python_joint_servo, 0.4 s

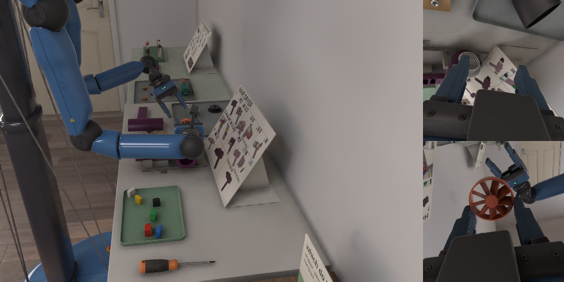R joints 13 2 90 82 -101 91, 446 -78 198, 4 99 -14, -100 4 0, 56. L joints 11 -16 122 27 -80 95, 433 182 129, 48 -37 -80, 87 32 37, 67. Torso joints 793. Base. Camera 324 -1277 802, 15 86 -49, 99 -17 1
right.servo_j([0.228, 0.032, 1.574, 1.435, -1.765, 1.584])
right.gripper.move(0.056)
left.servo_j([0.194, -0.280, 2.123, 0.478, -1.403, 1.654])
left.gripper.move(0.067)
torso.move(0.793)
base.move(0.000, 0.000, 0.000)

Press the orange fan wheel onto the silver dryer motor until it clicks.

right.servo_j([0.231, 0.038, 1.505, 1.424, -1.759, 1.521])
right.gripper.move(0.046)
